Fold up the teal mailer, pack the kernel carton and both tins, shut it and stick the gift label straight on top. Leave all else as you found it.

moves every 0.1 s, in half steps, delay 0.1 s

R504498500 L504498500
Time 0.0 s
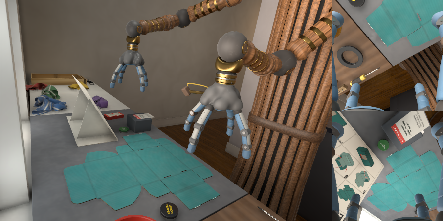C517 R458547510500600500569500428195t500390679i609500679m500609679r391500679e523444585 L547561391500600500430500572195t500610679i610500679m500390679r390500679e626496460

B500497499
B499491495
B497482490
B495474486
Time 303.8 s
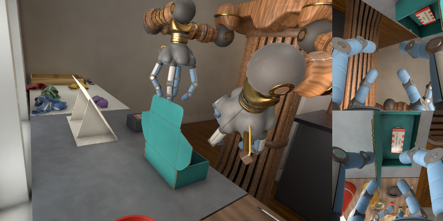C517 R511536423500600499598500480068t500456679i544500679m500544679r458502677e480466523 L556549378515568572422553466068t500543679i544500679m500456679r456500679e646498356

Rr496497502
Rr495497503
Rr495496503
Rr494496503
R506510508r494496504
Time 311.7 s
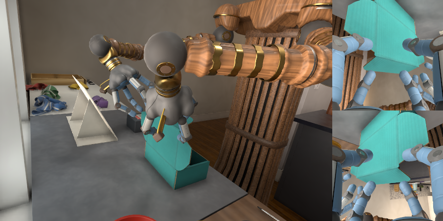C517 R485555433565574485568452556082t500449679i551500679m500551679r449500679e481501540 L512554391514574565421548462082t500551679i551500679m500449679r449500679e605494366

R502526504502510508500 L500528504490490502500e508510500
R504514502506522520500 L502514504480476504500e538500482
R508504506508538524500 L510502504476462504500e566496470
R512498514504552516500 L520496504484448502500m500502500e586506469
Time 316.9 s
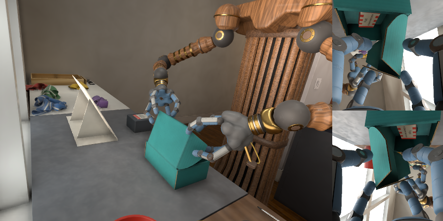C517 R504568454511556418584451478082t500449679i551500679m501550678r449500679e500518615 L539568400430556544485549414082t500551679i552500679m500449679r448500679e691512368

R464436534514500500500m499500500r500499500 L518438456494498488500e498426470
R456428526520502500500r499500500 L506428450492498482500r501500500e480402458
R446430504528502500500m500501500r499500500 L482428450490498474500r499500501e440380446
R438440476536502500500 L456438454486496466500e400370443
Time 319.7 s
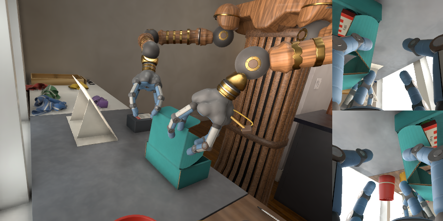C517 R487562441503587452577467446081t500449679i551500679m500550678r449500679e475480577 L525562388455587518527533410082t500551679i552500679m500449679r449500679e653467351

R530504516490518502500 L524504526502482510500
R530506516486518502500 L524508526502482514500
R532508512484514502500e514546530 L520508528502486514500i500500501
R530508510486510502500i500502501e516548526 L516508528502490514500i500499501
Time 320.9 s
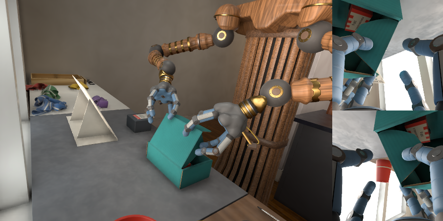C517 R504569447499569427579456457082t500449679i551499679m499551679r449500679e485502598 L536569403430568522516544412082t500551679i552501679m499449679r449500679e678486355

R518528510486474502500i501504500m501500500 L514526516500526514500
R514524508490478502500 L510524512500524510500i500497500
R508512504494486502500 L506512506500514504500
R504502502498494500500 L502502502i499498500
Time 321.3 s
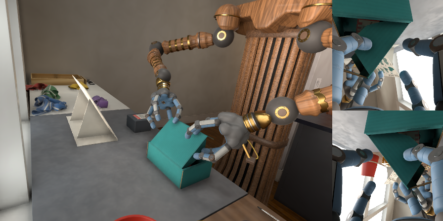C517 R507574448510562422586456476083t500449679i552502679m499552679r449500679e484497601 L539574406430562535495545411084t500551679i553499679m500448679r449500679e670472352

Ri499501499m501499499 L504500504500502500500m502501499
R504498502i499500499 Lm502502499
Li498500500
Ri498500500m502500500
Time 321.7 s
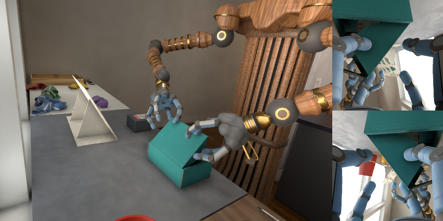C517 R508575449512562422587455477082t500449679i553501679m499551679r449500679e483494600 L539574406430562536494545411083t500551679i553499679m500448679r449500679e667468352

Ri497500500 L500498502i497500500
R502496502 Li497500500m502502500
R504496502i497500499m502499500
Ri496500499 Li497500499
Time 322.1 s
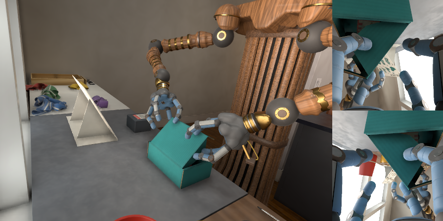C517 R508574449512562422586455477082t500449679i553500679m500551679r449500679e483494600 L539574406430562536494545411083t500551679i552499679m500448679r449500679e666467352

Li496500499m502502500
Rm502500500 Li496500499
hold
R498496506t500504500i494501500m501495500r505500500 L502502502
R492494516t500510500i489501500m501490500r511500500 L502506504498500498500
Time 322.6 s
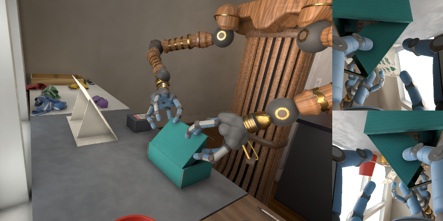C517 R508574449512562422586455477081t500449679i552499679m500550679r449500679e483494600 L539574406430562536494545411083t500551679i551500679m500449679r449500679e666467352

R486486526506498502500t500511500i488501500m500488500r512500500 L502508506
R486474534516496508500t500511500i488501500m500488500r512500500 L504506506496502498500m503502500
R492464534528492514500t500511500i488500500m500488500r513500500 L506502504492504492500
R504462530536490518500t500502500i497500499m500497499r504500499 L504498504488506484500i499499500
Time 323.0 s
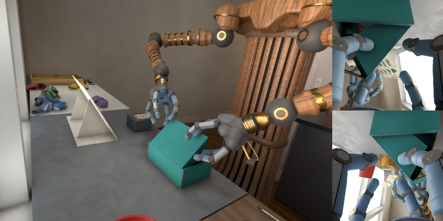C517 R505570455510568428589461476056t500462679i539500679m500537679r462500679e481483600 L540576406432564535494543410083t500551679i550501679m499449679r449500679e666468352

R518464522538490518500t500510496i484500493m500485493r516500493 L502496504484508478500
R538474510538490518500t500503500i496500500m500496500r503500500 L502496504484508476500m504502500
R554482502540488518500i499500502m500499502 L500494506484508476500i499498500
R564486496540488518500t500500502i502500503m500503503 L498490504482510476500i500498500e404416517
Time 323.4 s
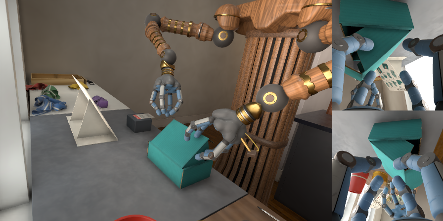C517 R510565459505586450594480474038t500470677i528500677m500528677r473500677e476456584 L540575406445577531496535406082t500551679i550501679m499449679r449500679e654455352

R568488494540488520500t500508497i489500495m500489495r511500495 L498490502482510476500i501500500e410428521
R570490494540488520500t500501500i499500500m499500500r500499500 L498490502482510476500e418446523
R572492492536490522500m500502501r498500501 L498490504482510476500e434468518
R574496488528492524500e537472340 L496490504482510476500i501500500m503500499e444486516
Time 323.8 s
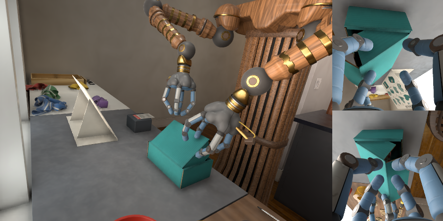C517 R523563458495597476598500479032t500473677i526500677m500525677r475500677e477441553 L540574406462589524494523403081t500551679i550500679m500450679r449500679e637441355

R576506484516496526500e541494352 L496492506482508476500e448500510
R572516480502498528500e539518370 L496492506482508476500m503499500e448510508
R568524480488498528500e537540382 L494492506482510476500m502498500e448516510
R560528482480500530500 L494492506482510476500e440512514
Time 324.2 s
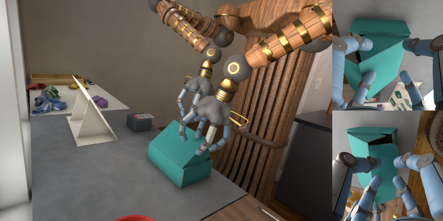C517 R538565454477596483596520483039t500471678i530500679m500529678r470500679e485439522 L540573406479597513491512401080t500551679i551500679m501451678r449500679e627439358

R548530486476500532500 L492494508482510474500m502497501e432508518
R532532492474500534500 L492494508482508476500e434516518
R522534498472500536500 L494494508486508480500m501497501e448522514
R514536502472500538500
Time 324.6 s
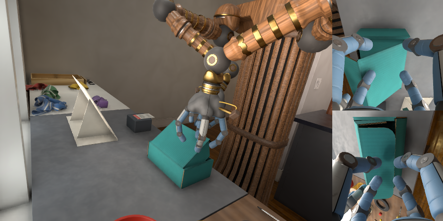C517 R546571450455583467589539477039t500471678i530500679m500530679r470500679e494451499 L538571406497600502485502401081t500551679i551500679m502450678r449500679e615441361

R510528502478500530500 Lm500497501
R506514502488500516500
Lm500498501
hold
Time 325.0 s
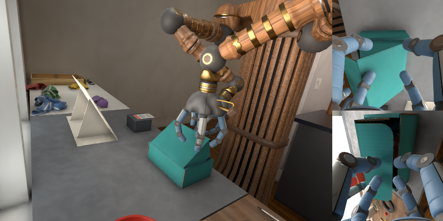C517 R547576450442570458582551472039t500471678i530500679m500530679r470500679e505465485 L539571406500600501484501401083t500551679i551500679m501449679r449500679e613442362

hold
hold
R496510500500498500500 L504502504498498500500m499498501
R492522498500496500500 L506504504498496500500
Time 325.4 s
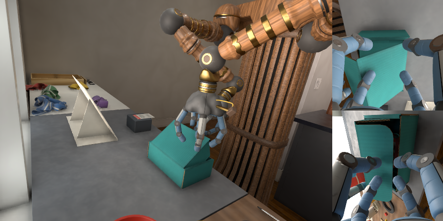C517 R547576450442570458581551472039t500471678i530500679m500530679r470500679e505466485 L538571407500600501484501401082t500551679i551500679m501449679r449500679e613442362

R488528498 Lm499498500
R488526496
R488524494e498506502 L500500504500500500500
R488522494 L502500504
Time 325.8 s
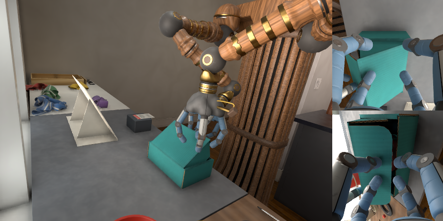C517 R545581449442569457582551473039t500471678i530500679m500530679r470500679e504469485 L539572407500600500486500401082t500551679i551500679m500449679r449500679e612442362

R488522494 L504502504
R488524494 L504504506
R488526494t500499501e490520512 L506508508
R490524494e486528518 L508510510m501499501
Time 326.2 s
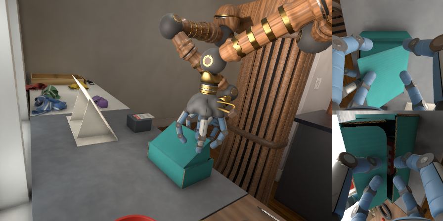C517 R542587447442569457582551473039t500471678i530500679m500530679r470500679e504471486 L540573407500600500486500401083t500551679i551500679m499448679r449500679e613443362

R496524500e486532518 L510514512
R500522504e490534516 L512518512m502499501
R504518506e492526512 L512522512
R504512504 L512520510
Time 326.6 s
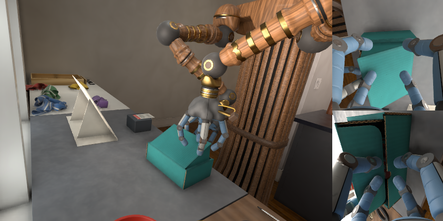C517 R541593446442570457582551473040t500471679i530500679m500530679r471501679e502478488 L542576409500600500486500401082t500551679i551500679m499450679r449500679e612444362

L508514508m503497501
Rt500499500
R500498502r498498501
Rr497498501 Lm504496501
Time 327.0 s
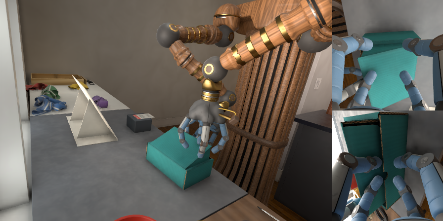C517 R541594446443570457582551473040t500470679i530500679m500530679r472501678e502480489 L543579410500600501486501401081t500551679i551500679m499450679r449500679e612446361

R500498504t500496500i503500500m500503500r494498501
R506488518t500490500i509500500m500509500r487498501 L502502504
R512478532502500496500t500482500i514500500m500514500r479498500 L504504504m504495501
R504468534514498484500t500482500i517500501m500517501r473498500 L506510506
R490462528524498472500t500484500i518500500m500518500r480500499 L506514508
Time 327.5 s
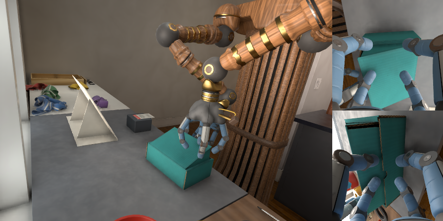C517 R543592450444571457583550474057t500460679i537500679m500537678r461499679e501479490 L543579410500600501486501401082t500551679i551500679m501449679r449500679e612447361

R482460524528496466500t500486500i518500500m500519500r485501500e440392578 L506518508m501497500
R476460524530496462500t500489500i515500500m500515500r489500501 L506520508
R468458532528502462500i509500500r494500501 L508520508
R460460540524508462500r498500500 L506518508m500497501
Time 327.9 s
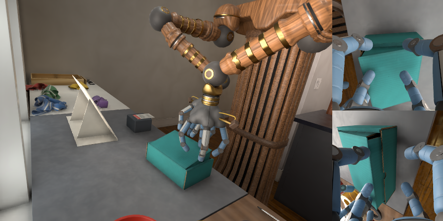C517 R541585455459586469591537483094t500443679i555500679m500556679r441500678e490459505 L544582411500600501486501401083t500551679i551500679m502449679r449500679e611450361

R448466554516516470500 L506518506m500497501
R436474564506522478500e465446616 L504520506m499497501e488514504
R434480572502526482500 L504520506
R434484576502528486500 L502518506
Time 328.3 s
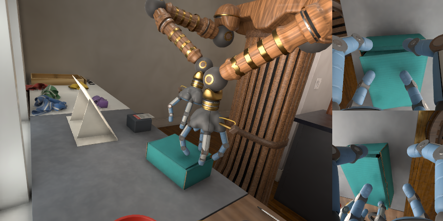C517 R530578466480597485596516477104t500438679i562500679m500562679r438500679e481444528 L545587411500600501486501401083t500551679i551500679m501448679r449500679e610453361

R438490578502528490500e485474608 L502518506m499498501
R442496580500526492500e491478604 L502516504
R447502582498526494500e495488604 L504514502m499499501
R451506584496526498500e497496606 L504510500m500502500
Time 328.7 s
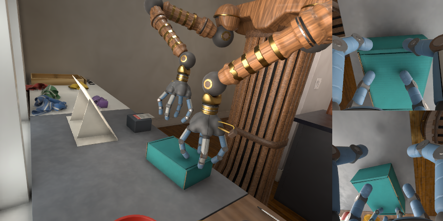C517 R516575483486598489590508457104t500438679i562500679m500562679r438500679e478438553 L545591412500600500486500401085t500551679i551500679m500447679r449501678e609455361

R453508584496526500500e503498600 L506510500
R453508584496524500500 L504508500m500503499
R453508584496524498500 L504496498r499498502
R453508584496526498500 L504482498
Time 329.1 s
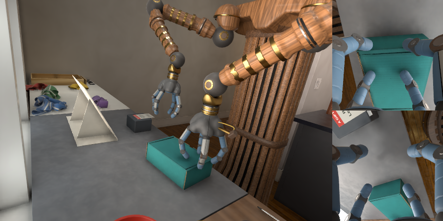C517 R506577499486598488582505442104t500438679i562500679m500562679r438500679e478437577 L545591413499600501486500401084t500551679i551500679m500447679r450501678e610456361

R455508584496526500500e523494594 L504464500
R455508584496526500500e527492584 L504450502
R457508582496524500500 L502442500m500499500r500500499
R458506578496524500500e533506584 L502440500e512458506
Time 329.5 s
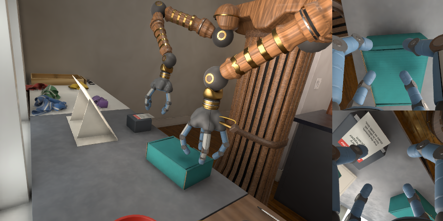C517 R496579518485598488569502428104t500438679i562500679m500562679r438500679e484435599 L545586412500600500486500401082t500551679i551500679m500449679r449499679e611450361

R472504550498516500500e522510556 L502458500
Re506510518
R502498498
hold
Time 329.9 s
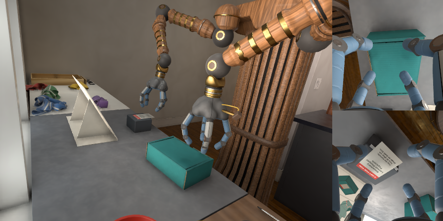C517 R488580531484598487558499419104t500438679i562500679m500562679r438500679e489436612 L545576413500600500486500401083t500551679i551500679m500449679r449499679e613444361

hold
hold
L504496502
R506498500 L506494502
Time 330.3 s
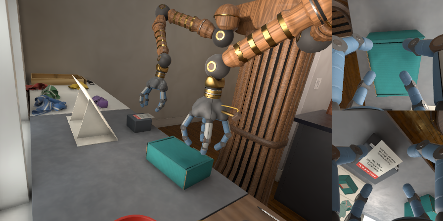C517 R488580531484598488558500419104t500438679i562500679m500562679r438500679e489436612 L545576412500600500486500401083t500551679i551500679m500449679r449499679e613444361

L508496502
hold
hold
hold
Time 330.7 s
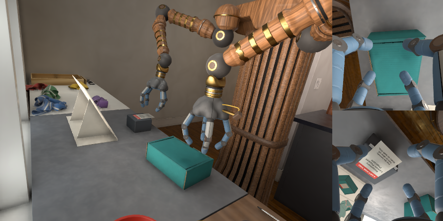C517 R488580531484598488558500419104t500438679i562500679m500562679r438500679e489437612 L546576413500600500486500401083t500551679i551500679m500449679r449499679e613444361

R500520506e498538518 L538486480500498500500
R498542512e498576536 L574474460e586486475
R500550510500502502500e500592540 L590470451500496500500e614496467
R500546504e502588532 L590472451500496500500
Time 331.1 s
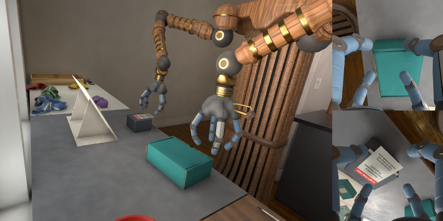C517 R488586532484598488559500419104t500438679i562500679m500562679r438500679e489444616 L555572407500600500487500401083t500551679i551500679m500449679r449499679e622441359

R502536502e500564516 L588472451500496500500e614494483
R500524502e498534502 L586472451500496500500e624504485
R502512500e496516494 L588472449500494500500
R502504498e496508494 L582474453
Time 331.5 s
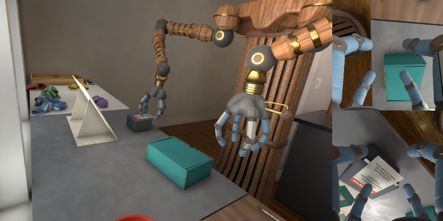C517 R487594533483598488558500418104t500438679i562500679m500562679r438500679e490458621 L574566396499600500490500400083t500551679i551500679m500449679r449499679e649440355

R502500500e496502494 L552484474500498498500
Re498502498
L500500500
hold
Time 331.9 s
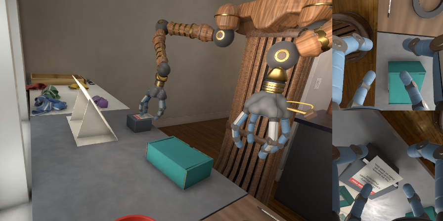C517 R488594533483598488558500418104t500438679i562500679m500562679r438500679e490459621 L583563391500600500492500400083t500551679i551500679m500449679r449499679e662435356

hold
hold
Rt500506500i494500500m500494500r505500500
Rt500511500i489500500m500489500r511500500
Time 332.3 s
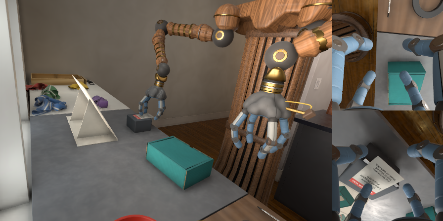C517 R487594533483598488558500418104t500438679i562500679m500562679r438500679e490459621 L583563391500600500492500400083t500551679i551500679m500449679r449499679e662435356

Rt500512500i488500500m500488500r512500500
Rt500512500i488500500m500488500r512500500
Rt500512500i488500500m500488500r512500500
Rt500511500i488500500m500488500r512500500
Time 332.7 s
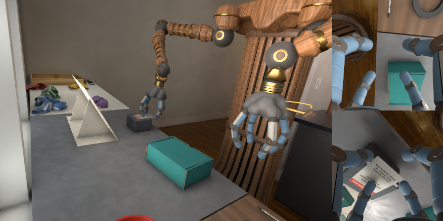C517 R487594533483598488558500418076t500453679i548500679m500549679r451500679e490459621 L583563391500600500492500400083t500551679i551500679m500449679r449499679e662435356

Rt500500499i494500500m500499500r506500500
Rt500499499i495500500r505500500
Rt500506498i497500498m500493497r502500499
Rt500511498i492500497m500487496r508500497
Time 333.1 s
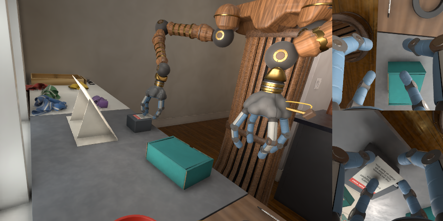C517 R488594533483598488558500418073t500454679i539500679m500547680r460500679e490459621 L583563391500600500492500400083t500551679i551500679m500449679r449499679e662435356

Rt500514496i487500495m500481494r512500495
Rt500511497i492500497m500485496r508500497
Rt500507498i500499500m500491498r499500500
Ri504500502
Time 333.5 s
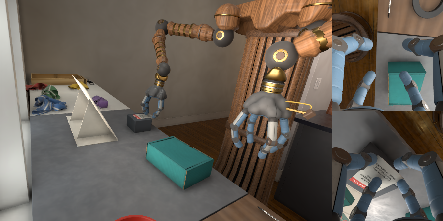C517 R488593532483598488558500418058t500463677i529500675m499540678r470500675e490458621 L583563391500600500492500400083t500551679i551500679m500449679r449499679e662435356

Rt500503500i501500501m501494499r499500501
Rt500504499i498500500m501492498r502500500
Rt500505499i496500499m501491498r504500499
Rt500503499i499500500m501493498r501500500
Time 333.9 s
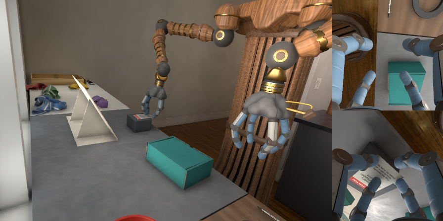C517 R488593532483598488558500418055t500464678i530500676m499538678r468500676e490458621 L583563391500600500492500400083t500551679i551500679m500449679r449499679e662435356

R500504502t500495501i510500502m501502500r491500502
R500502502t500486501i521500503m501512501r481500503
Rt500483501i523500503m501515501r479500503
R502500502t500482502m500517502
Rt500493501m500518503
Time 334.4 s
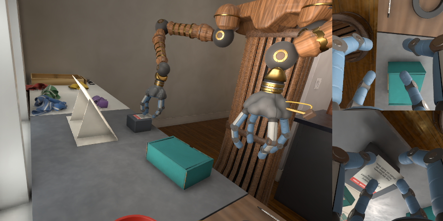C517 R487593533483598488558500418069t500453678i546500679m500541676r454500678e490458621 L583563391500600500492500400083t500551679i551500679m500449679r449499679e662435356

Ri503500500m500519503
R502500500t500501500m500505501
R502502500m500498500
R502504502498500502500m500495500
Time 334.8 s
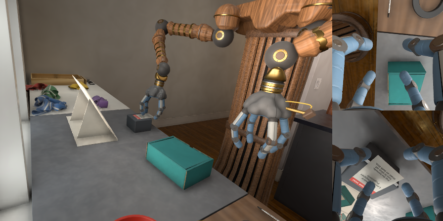C517 R487593533483598488558500418094t500445679i553500679m500559679r447500679e490458621 L583563391500600500492500400083t500551679i551500679m500449679r449499679e662435356

R502504502496500504500
R504502502496502506500 L502498502
R504502502496502506500
R504502500496500506500
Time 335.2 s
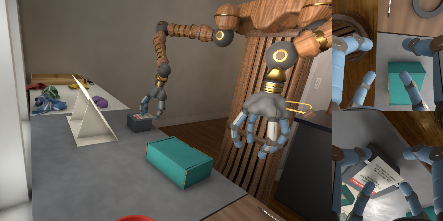C517 R487594533481597486558500418089t500446679i554500679m500555679r447500679e491461623 L583563391500600500492500400083t500551679i551500679m500449679r449499679e662435356

hold
R502500500498500502500
hold
R502498502
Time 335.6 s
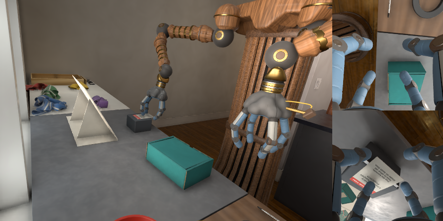C517 R488595532478596484557500418089t500446679i554500679m500554679r447500679e493463626 L583563391500600500492500400083t500551679i551500679m500449679r449499679e662435356

hold
hold
hold
R500500502
hold
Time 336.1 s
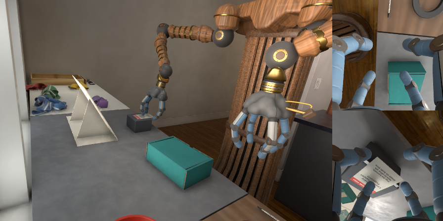C517 R487594533478596484557500418089t500446679i554500679m500554679r447500679e493463626 L583563391500600500492500400083t500551679i551500679m500449679r449499679e662435356

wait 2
Rt500506500i494500500m500493500r506500500
Rt500512500i488500500m500488500r511500500
Rt500512500i488500500m500488500r512500500
Rt500503499i495500499m500494498r505500499
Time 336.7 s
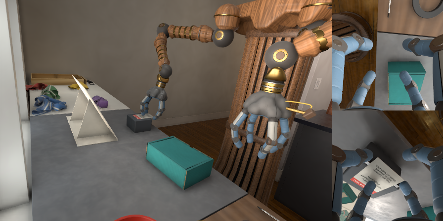C517 R487595533478596484557500418078t500452679i549500679m500549679r451500679e493463626 L583563391500600500492500400083t500551679i551500679m500449679r449499679e662435356

Rt500503498i495500497m500491496r505500497
Ri496500497r504500497
Rt500507498i493500498m500488497r507500498
hold
